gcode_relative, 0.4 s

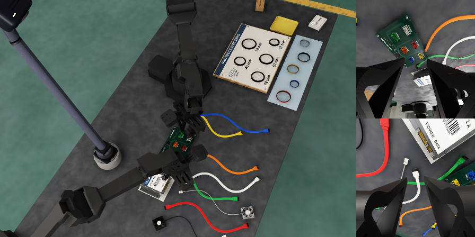R 311 69 62, 5 10 -99, -90 44 0, 29. L 232 209 111, -5 -28 -96, 93 -36 6, 38. Camera 643 -285 1234, -35 40 -85, 82 57 -7

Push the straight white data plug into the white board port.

T1 G91 G1 X2.0 Y2.1 Z-33.3 A-0.8 B0.2 C-0.7 S29.0
T2 G91 G1 X35.7 Y46.4 Z60.7 A-19.0 B4.6 C16.4 S26.0
